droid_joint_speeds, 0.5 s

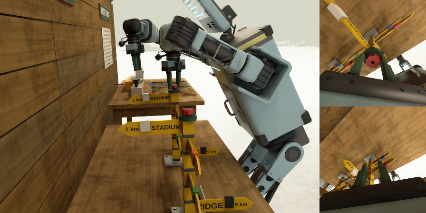R joints 138 27 -88 78 112 -105 -103, 533 -145 459, -8 5 -100, -38 -92 -2, 28. L joints 146 15 -95 112 118 -82 43, 360 2 383, -1 -1 -100, -76 -64 1, 44. Torso joints 408. Base. Camera 461 1353 610, -2 -97 -23, -100 3 -4

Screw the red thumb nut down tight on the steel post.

[0.00, 0.00, 0.00, 0.00, 0.00, 0.00, 0.00, 0.74, 0.33, -0.07, -0.33, 0.01, 0.24, 0.29, 1.96, 0.60, 0.000, 0.000, 0.000, 0.000]
